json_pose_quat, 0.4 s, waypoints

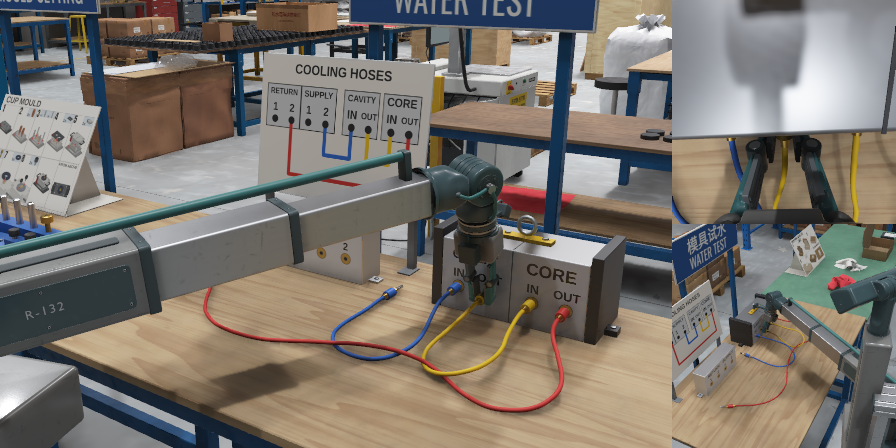R 647 682 61, 7 25 -97, 96 -28 0, 17. Base. Camera 812 -577 610, -31 90 -32, 95 33 -1
{"arm": {"position": [0.647, 0.682, 0.061], "rotation": [0.078, -0.792, -0.597, -0.102], "gripper": 0.017}, "base": [0.000, 0.000, 0.000]}

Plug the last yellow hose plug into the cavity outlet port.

{"arm": {"position": [0.652, 0.698, 0.061], "rotation": [0.080, -0.792, -0.596, -0.108], "gripper": 0.000}}
